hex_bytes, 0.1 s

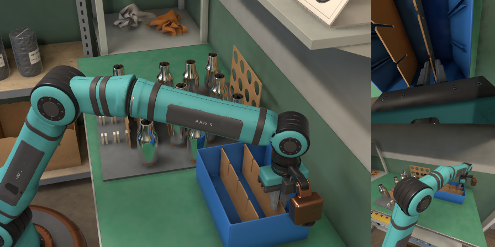R 237 834 793, 0 100 0, 97 0 26, 14. Base. Camera 937, 0 59 81, 100 0 0

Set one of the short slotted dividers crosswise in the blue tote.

8037FD75A800800800DFD800800800
